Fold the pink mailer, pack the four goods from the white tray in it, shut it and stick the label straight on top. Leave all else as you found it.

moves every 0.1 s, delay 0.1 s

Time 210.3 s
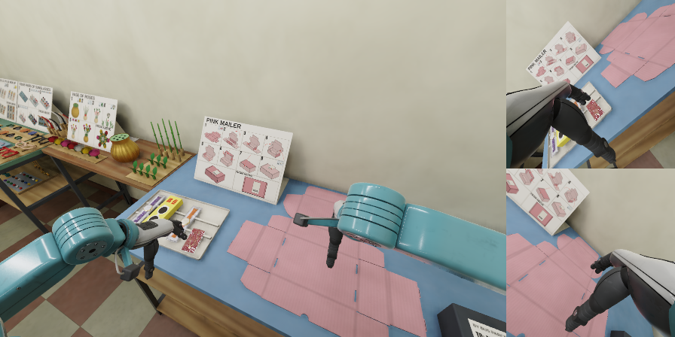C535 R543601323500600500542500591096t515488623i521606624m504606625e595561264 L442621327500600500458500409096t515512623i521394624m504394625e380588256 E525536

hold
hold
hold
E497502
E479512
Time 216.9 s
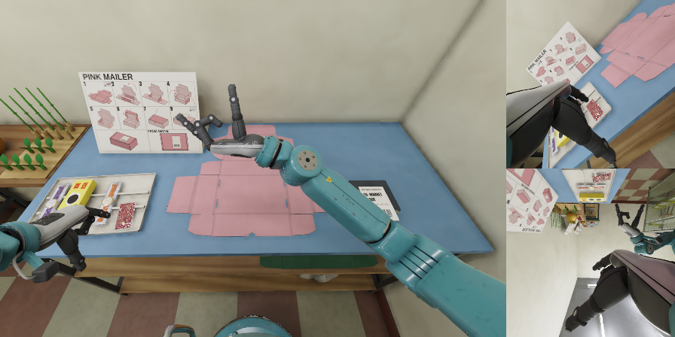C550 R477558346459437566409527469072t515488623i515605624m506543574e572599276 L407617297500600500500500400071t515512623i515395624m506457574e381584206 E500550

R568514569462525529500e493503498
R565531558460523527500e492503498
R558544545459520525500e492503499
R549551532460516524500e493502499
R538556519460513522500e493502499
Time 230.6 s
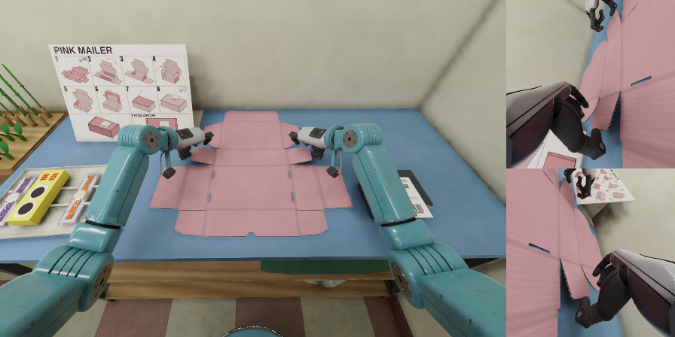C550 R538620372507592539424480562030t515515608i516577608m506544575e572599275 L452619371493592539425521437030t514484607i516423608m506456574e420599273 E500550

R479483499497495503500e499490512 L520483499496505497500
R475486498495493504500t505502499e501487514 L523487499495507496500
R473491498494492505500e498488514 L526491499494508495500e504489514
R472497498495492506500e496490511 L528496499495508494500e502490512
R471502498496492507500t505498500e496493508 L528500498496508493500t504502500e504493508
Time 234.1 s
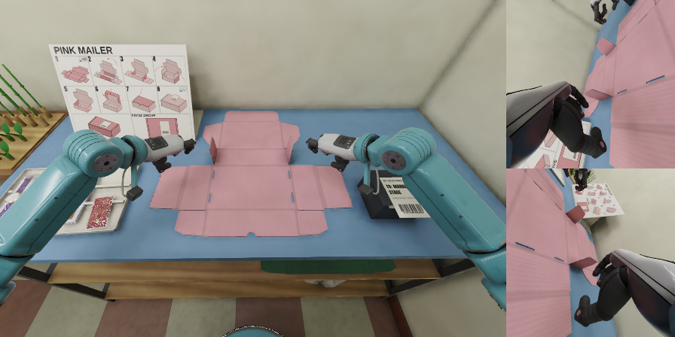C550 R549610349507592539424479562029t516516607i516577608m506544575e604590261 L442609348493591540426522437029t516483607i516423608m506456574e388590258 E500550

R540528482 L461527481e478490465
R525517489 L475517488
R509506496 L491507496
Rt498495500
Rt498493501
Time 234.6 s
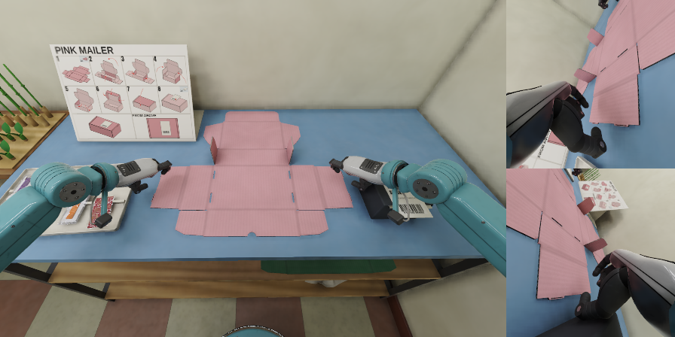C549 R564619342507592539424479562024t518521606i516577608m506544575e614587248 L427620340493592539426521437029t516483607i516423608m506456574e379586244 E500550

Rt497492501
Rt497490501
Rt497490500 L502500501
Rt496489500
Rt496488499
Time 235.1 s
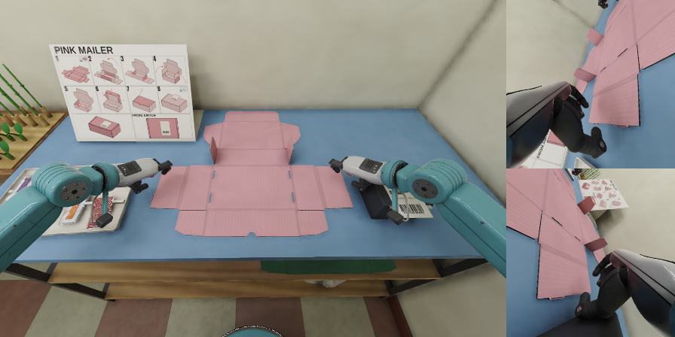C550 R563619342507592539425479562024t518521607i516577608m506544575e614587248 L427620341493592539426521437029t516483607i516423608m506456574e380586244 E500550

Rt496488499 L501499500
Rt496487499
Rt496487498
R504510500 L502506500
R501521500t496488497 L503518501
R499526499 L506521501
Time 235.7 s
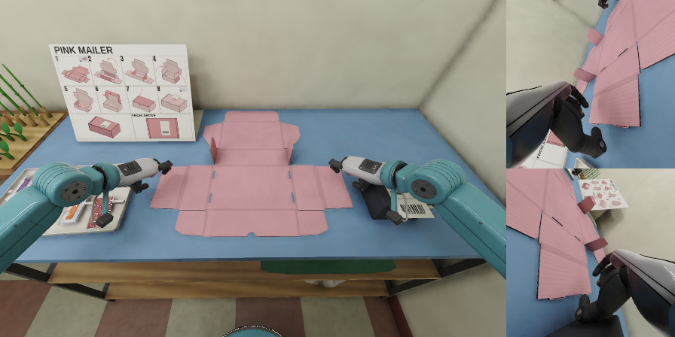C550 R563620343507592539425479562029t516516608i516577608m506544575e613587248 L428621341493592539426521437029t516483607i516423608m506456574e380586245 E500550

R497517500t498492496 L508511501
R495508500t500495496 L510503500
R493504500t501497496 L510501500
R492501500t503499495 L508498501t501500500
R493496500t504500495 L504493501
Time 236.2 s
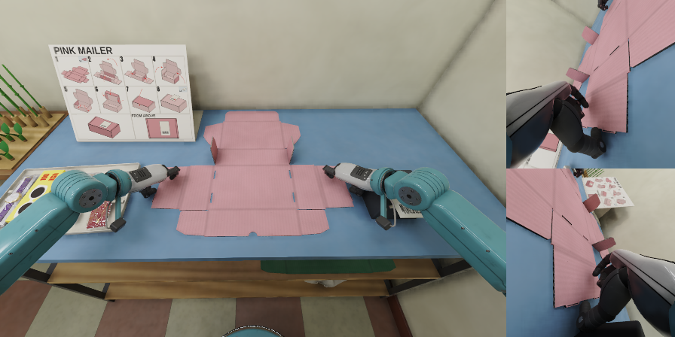C549 R560626342508592539424480562035t511510608i516577608m506544575e610591248 L431626341493592539426521437029t515483607i516423608m506456574e383590245 E500550

R495490500t505501495 L503488500
R496484500t506500495 L502484499t504498499
R494482500500500502500 L504482499500501499500
R490481500499499502500t505498496 L509481500499502499500t505498499
R485480500498497503500t505498496e496500511 L514481500498503498500t505497498
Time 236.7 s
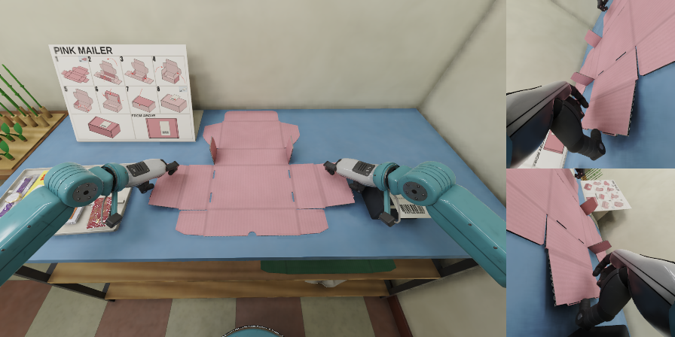C550 R560621342507592539424480562032t514513607i516577608m506544575e612589249 L431620341493592539425521437030t513485608i516423608m506456574e381588246 E500550

R480481499497495503500 L518481499497504497500t505497498
R476483499495494504500t505498496 L522484498496506496500t505497498
R473488499494493505500 L525488499494507495500t506498499
R474489500495492505500t502498496 L524489500495508495500t500501500
R473493499496492506500t498501499 L525493499496509493500t498502501
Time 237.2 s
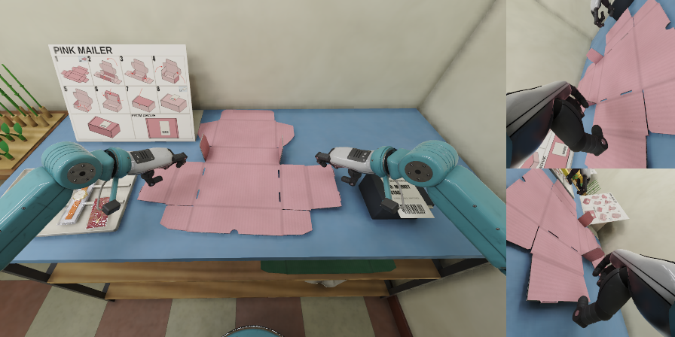C550 R550612341499594533420479556031t519514607i516577608m506544575e609588256 L441611340501594533420521443027t519482606i516423608m506456574e383587254 E500550

R473498498496492505500t497501499 L526498499496508494500t497502501
R475503499496492501500t497501500 L524503499496507499500
R484495494497493500500 L515495494497507501500
R500476485497495500500 L500476485498505500500
R509472471498497501500 L492473471498503499500
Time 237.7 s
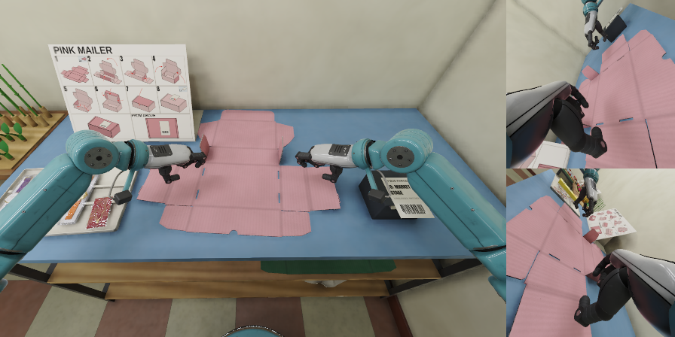C550 R537610339490596525413479545029t516516607i516577608m506544575e604589263 L454609339510596525414521454029t516484607i516423608m506456574e388587261 E500550

R507489457498498501500 L493489457497503499500
R504509452497497501500 L496508452497503499500
R504518457497497501500 L497518457498503499500
R504529472498497501500 L497530472498503499500
R504543492498497501500 L497543491497503499500e503510482
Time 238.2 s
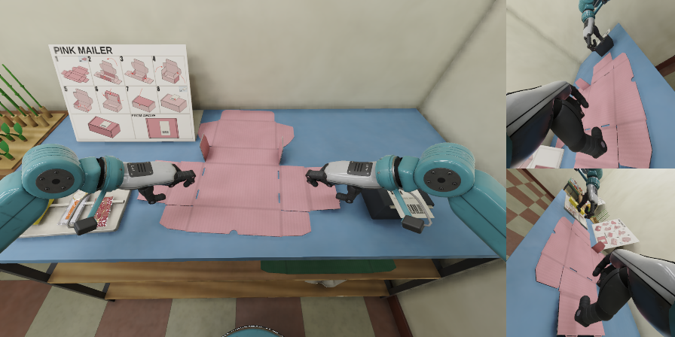C550 R540607319487597521411479541029t516516607i516577608m506544575e615584250 L451606318513597522412521458029t516484607i516423608m506456574e377582248 E500550

R503540503498498501500 L497540502e508513492
R501521503 L498521503
L499505501500500500500
hold
hold
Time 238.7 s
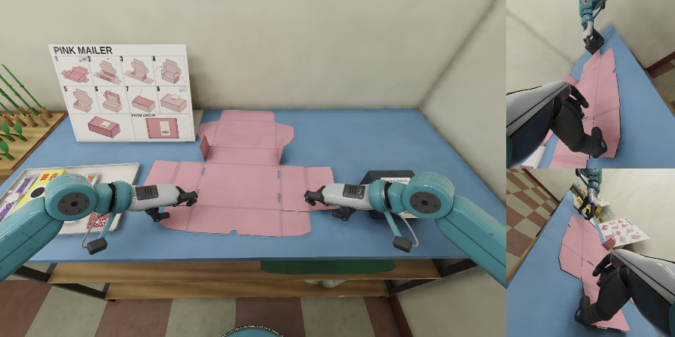C550 R541621317485597518410479539029t516516607i516577608m506544575e614587245 L450620316515597519411521460029t516484607i516423608m506456574e378586243 E500550

hold
hold
L499499500
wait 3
R481500498500503500500e487514504 L480500508500504500500
R464500496500506500500e476523507 L463500515500506500500
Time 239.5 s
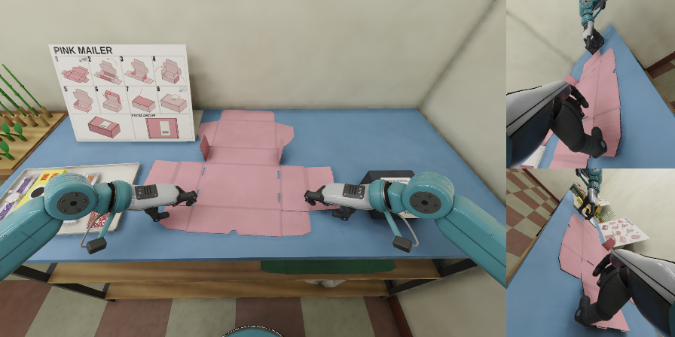C550 R541621317485597518410479539029t516516607i516577608m506544575e614587245 L449620316514597519411521460029t516484607i516423608m506456574e378585243 E500550

R471500497 L471500512500504499500
R490499499 L490500504
R499500499
R500500500
hold
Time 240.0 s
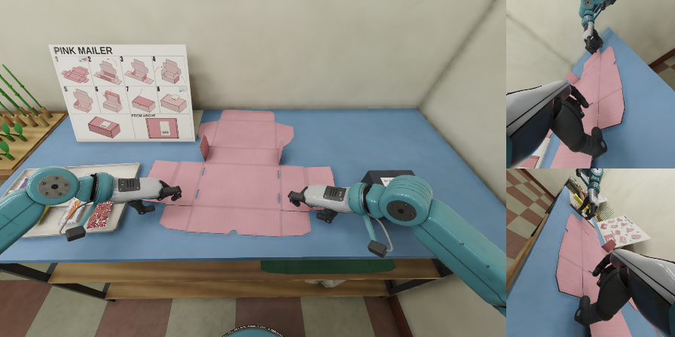C550 R531621316486597519413479544029t516516607i516577608m506544575e607593247 L439620321516597518409522465029t516484607i516423608m506456574e375582243 E500550

hold
R501501500
L500501500
hold
hold
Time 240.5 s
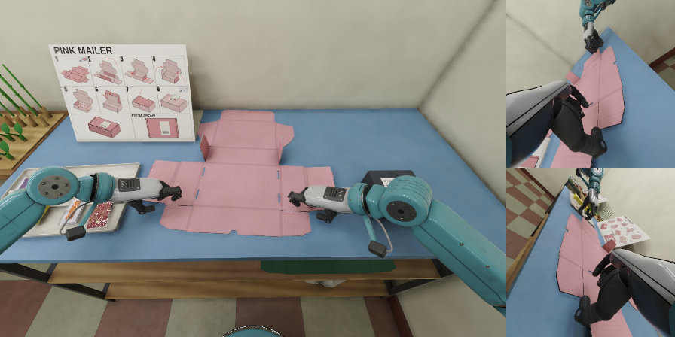C550 R531621316486597519413479544029t516516607i516577608m506544575e608593247 L439620321516597518409522465029t516484607i516423608m506456574e376582243 E500550

hold
R513496512502505498500 L490496514503496502500
R525492526505509496500 L480492529506491503500
R529490532507511496500 L475490535507489504500
R527491532507511496500 L476492535507489504500
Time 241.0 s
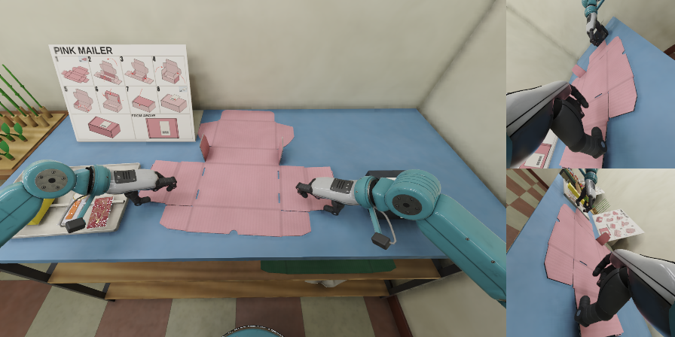C550 R538619323491597524416480550029t516516607i516577608m506544575e609592248 L433618329512596524411521458029t516484607i516423608m506456574e376581245 E500550

R525498533507511495500 L479498536508489504500
R522504537507511495500 L483505539508489504500
R520507538507511495500 L485508540507489504500
R518509535506511495500 L486509537506489504500
R511514522504507497500 L491514523504493503500
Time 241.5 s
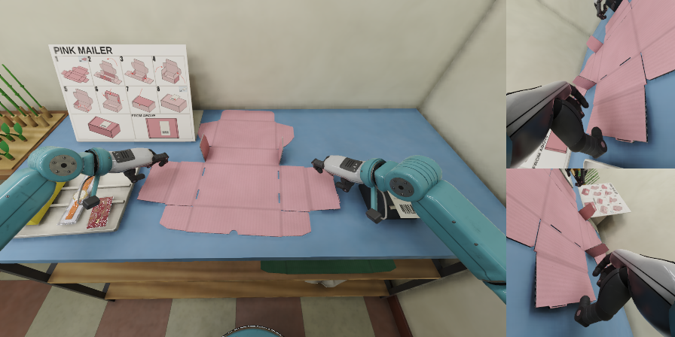C550 R551619343506593536426480564029t516516607i516577608m506544575e606593252 L423619349499593537420521444029t516484607i516423608m506456574e380584252 E500550

R503517508 L497518508
R500514500 L500514500
R499509499 L500508499
R497505500 L503504499
R494500500 L505501500
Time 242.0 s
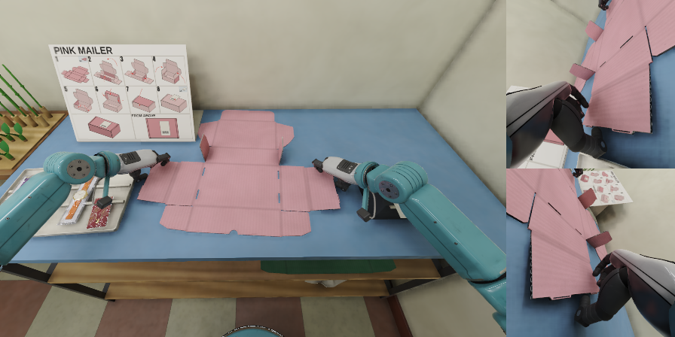C550 R553626347509592538428479567029t516516607i516577608m506544575e603595252 L421625353495592539422521441029t516484607i516423608m506456574e383587254 E500550

R494494500 L506495500
R495488500 L505489499
R495485500499499500500 L506485499499501500500
R492483500499497501500 L508483499499503499500
R489483500498496502500 L511482499498504498500
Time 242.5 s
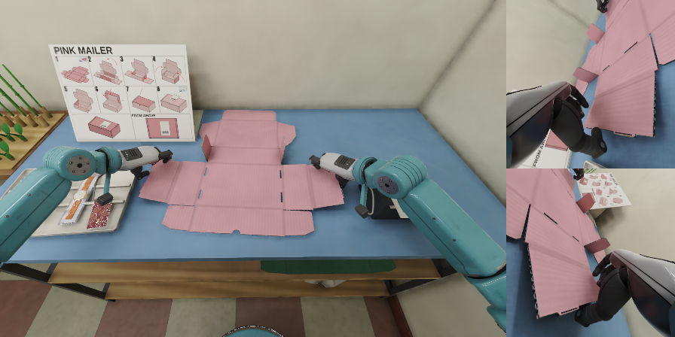C550 R550621347508592538428479566029t516516607i516577608m506544575e602595254 L424620353496592539421521442029t516484607i516423608m506456574e383587255 E500550

R487484500497495503500t501500499 L513484499497504498500t500499499
R490489500 L509490499497503498500
R496496500499499501500
R499500500 L501500500
L501501500500500500500t502500500
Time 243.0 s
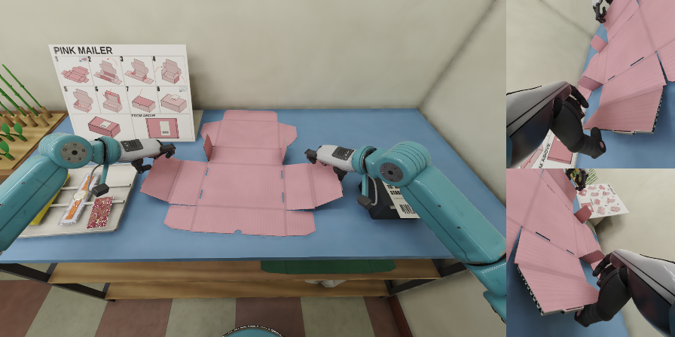C550 R546615347503593535425479562029t516516607i516577608m506544575e602593259 L428615352500593536419521446029t515483607i516423608m506456574e383585258 E500550

L502500500
R499500500499498501500 L504498499501501496500
R498499501498496502500 L507495497502503492500
R497498501497496502500 L509494497502504490500
R496498501497496502500 L511493497502504490500t503499500
R496497501497494502500 L516492494501505489500t503499499
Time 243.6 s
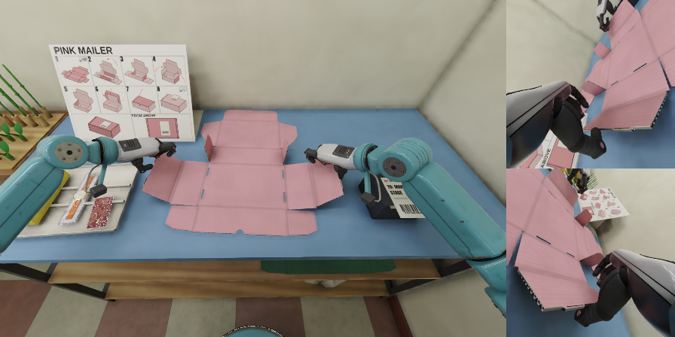C550 R545614347500594533422479559029t516516607i516577608m506544575e603592260 L431612352510592538419529449029t515484607i516423608m506456574e383585257 E500550

R496496501497493502500t501500500 L521491492500506489500
R495496501497493502500 L525493492499506492500
R495496501497493502500 L527496492498504497500
R494496501498493501500 L529498493496502503500
R492497501498495501500 L529500494495501508500
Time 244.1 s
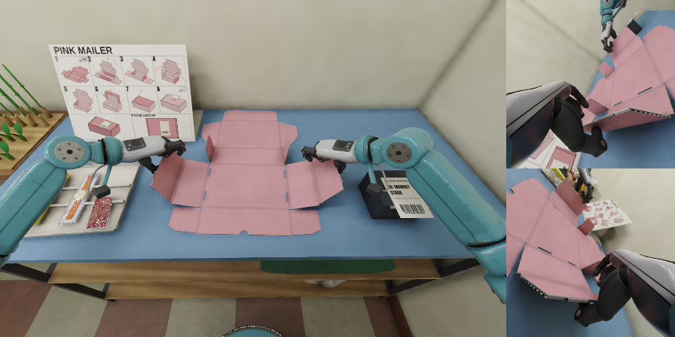C550 R543612347492596527416479550029t516516607i516577608m506544575e603589264 L442608348526590535419540457028t517483606i516423608m506456574e386588257 E500550

R487499501499496501500 L528505497494500510500
R484500500 L523508499494500510500t501501500
R499494499499499500500t501501499 L504501499495500507500
R516486495 L485491495497500504500t503499499m500501501
R514479478500499500500t501502499 L486481479498500501500
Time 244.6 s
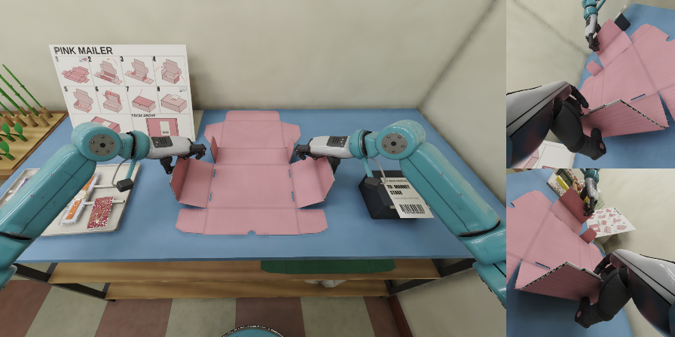C550 R539610347490596524413479545030t516516607i516577608m506544575e601588268 L452609346511596526414522455030t516485607i516423608m506456574e389586265 E500550

R503478459499498501500 L497477460499501499500t501499499
R497489449498498501500 L503489449498503499500
R498504447497497501500t501500500e519501465 L503503447497503499500
R499515451497497501500 L502514451497503499500t499500500
R499522460497497501500t500499500 L501522460498503499500
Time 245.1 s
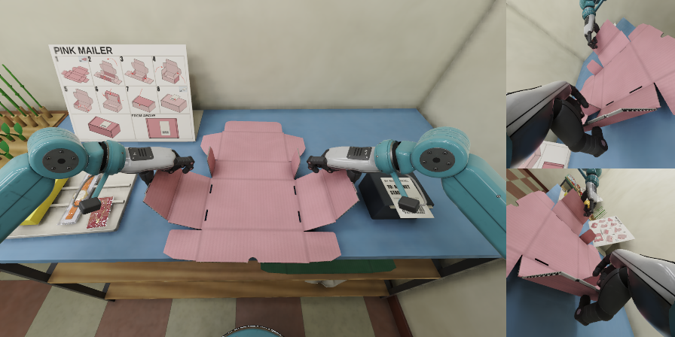C550 R542604327488597522412479542028t516518606i516577608m506544575e612585255 L449603326512597523412521456028t518483607i516423608m506457574e379581253 E500550

R500536480497497501500 L500536479498503498500
R501546497498497501500 L499545497497503499500
R500534503 L500533504
L501514502
R498503501
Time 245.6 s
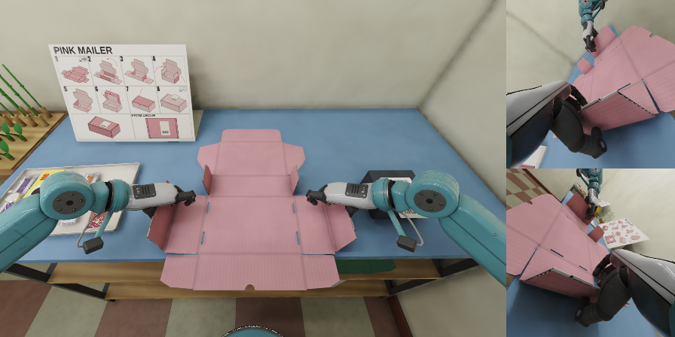C550 R542620317485597518410479538029t516516607i516577608m506544575e614588244 L449619316514597518411521460029t516484607i516423608m506457574e377583243 E500550

hold
R497502500 L499501501
R486502499500501500500 L489501502500500500500
R475502498500502500500 L477500503500501500500
R469502498500502500500 L471501503500502500500
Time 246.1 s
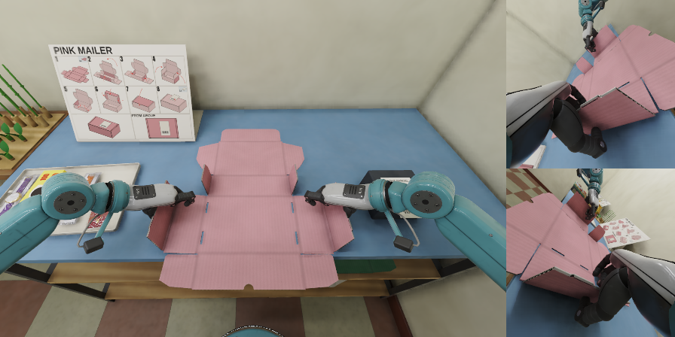C549 R540620317485597518410479539029t516516607i516577608m506544575e612589245 L447620316514597518411521460029t516484607i516423608m506457574e376582243 E500550

R470502498500502501500 L473501504e493491492
R481502498 L483500503500501500500
R492502499
hold
hold
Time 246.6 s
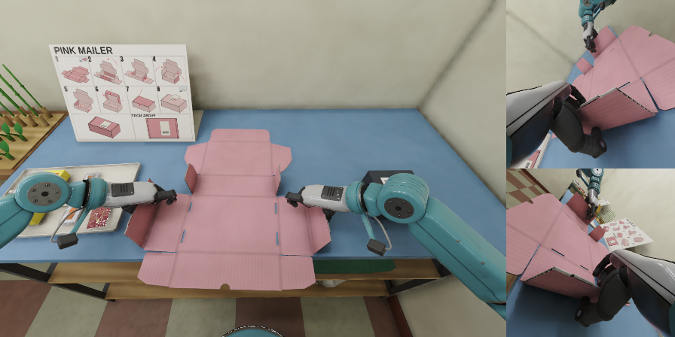C549 R530620316486597518411479541029t515516607i516577608m506544575e606594248 L437620318515597518410521463029t516484607i516423608m506457574e373578240 E500550

R503502512 L505501511
R508502524500500500500t502501500 L510501522500499500500
R510502530 L513502527
R511502529 L513501526500499500500
R511502528500499500500 L514500526
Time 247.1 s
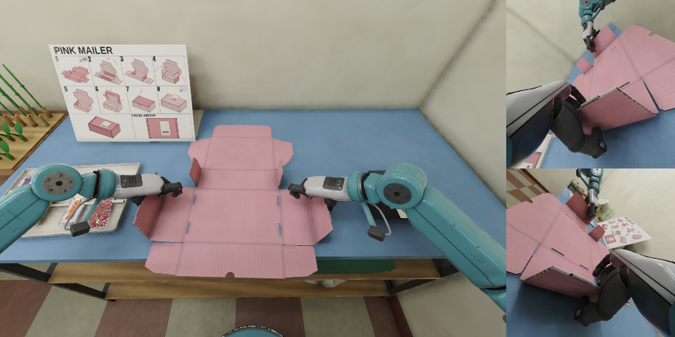C550 R533620324486597518411479541029t517516607i516577608m506544575e605593253 L440620325515597518410521462029t516484607i516423608m506457574e377582246 E500550

R511502529 L514500527
R510502530t499500500 L513501528501499500500
R510502530 L512501528501498501500m499500500
R511502529501499500500t499500499 L512500527
R512502527 L510500525500499500500
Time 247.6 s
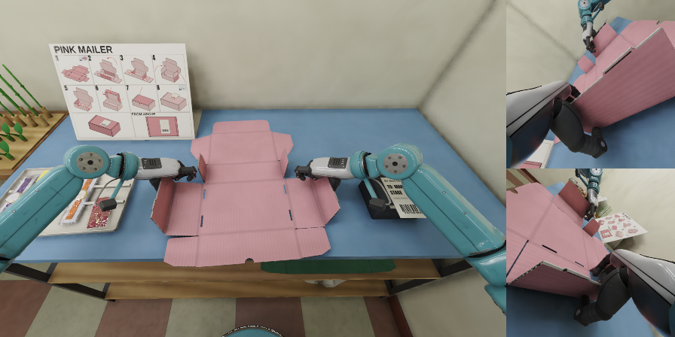C549 R539621339485597518411479540029t517516607i516577608m506544575e602591262 L446621338515597519410521461029t517484607i516423608m506456574e386587259 E500550

R514500518t499500499 L500499517t499500500
R516498507 L488498506m501500500
R520498501m500499499 L479498501
R522500500t500499500 L477499500
R515500501 L485499500
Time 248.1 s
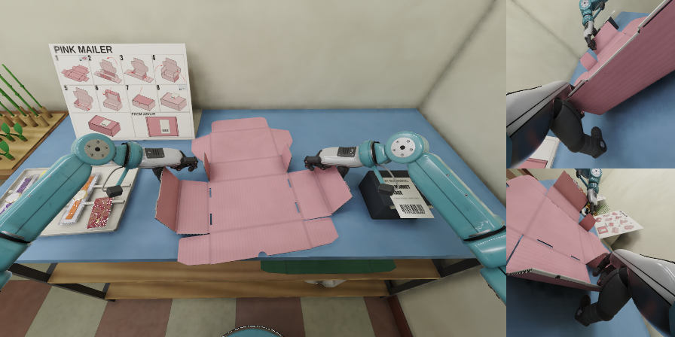C550 R547620346485597518410479538028t516517606i516577608m506544575e603589265 L444620345515597519411522460029t516483607i516423608m506456574e388586263 E500550

hold
R501500500 L499500500
hold
R500500501500499500500 L499501499500498500500
R497502508500492500500 L496502495500492500500
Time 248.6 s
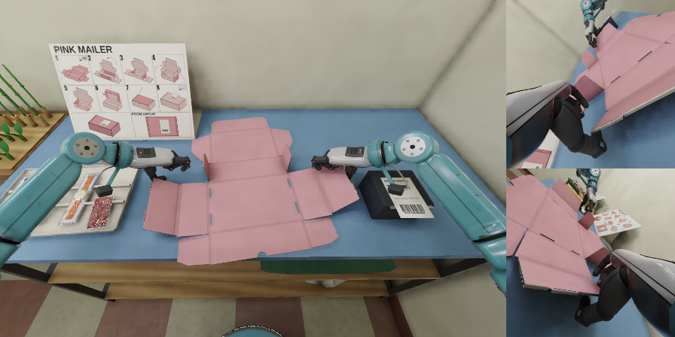C550 R551620346485597518410479538029t516517607i516577608m506543574e604588264 L440620345515597519411521460029t516483607i516423608m506456574e387586262 E500550

R494503514499486500500 L493503487499486500500
R494502511500489500500 L498502475500489500500
R494499503 L507500466
R485497497 L519497477
R477496495 L528496495
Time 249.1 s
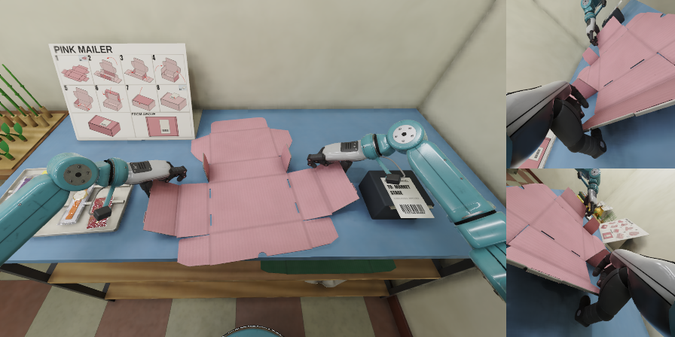C549 R548621350482597516406479525029t515517607i516577608m506543574e599587272 L440620334511597521418521447029t515483607i516423608m506456574e381585251 E500550

R489499490499504500500t501500500 L527498508499504500500t501500500
R507500486500508500500 L521500512499508500500
R511501490500508500500 L512500515500508500500
R504501498500506500500 L504501518500506500500
R500501503500505500500 L500501521500505499500
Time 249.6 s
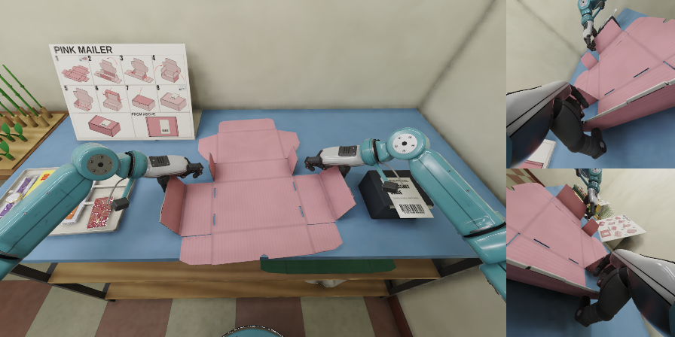C549 R546620345484597517408479534029t516516607i516577608m506543574e602588267 L450619339513597519413521455029t516484607i516423608m506456574e386588259 E500550

R499501504500505500500t501500500 L500501521500505499500
R498501509 L499501520t501499500
R497501515 L498501519
R496501518 L498501519
R498502516 L496501517
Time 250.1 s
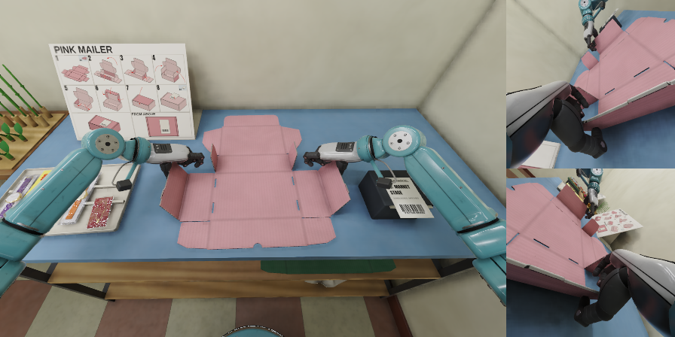C550 R546619350485597518410479538029t516516607i516577608m506543574e600588269 L449619349515597518411521459029t516484607i516423608m506456574e392587267 E500550

R514504511 L482503511
R528505504 L471505504
R523503501 L478504501
L491501500
R501500501500501500500t499500500 Lt499500500
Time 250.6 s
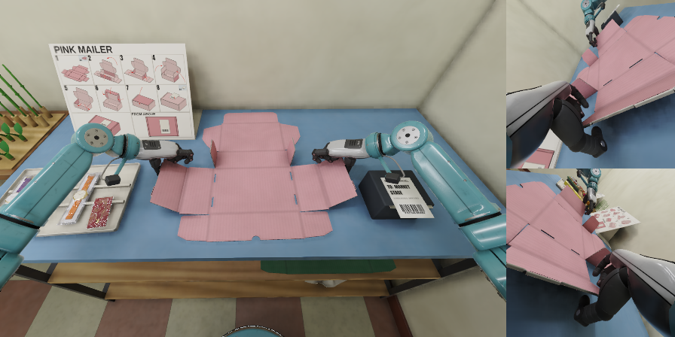C550 R553621354485597518410479538029t517516607i516577608m506543574e600587271 L440621352515597518411521460028t517483607i516423608m506456574e392585269 E500550

R500500500
hold
R501500497 L501500497
R502501483500498500500 L501501482500499501500
R503501467500497500500 L500501464500498501500
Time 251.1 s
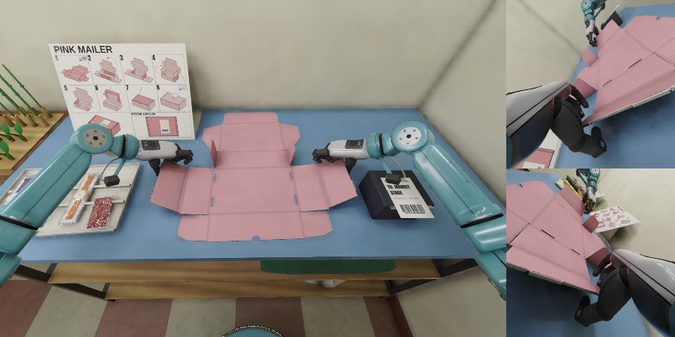C550 R553621352485597518410479539029t516516607i516577608m506543574e601587270 L440621351515597518411521459028t516483607i516423608m506456574e391585268 E500550

R503500458 L500500455500498500500
R502500457500499500500 L501500454500499499500
R501501458 L501501455
R499501459 L502501455
R495500461 L505500455
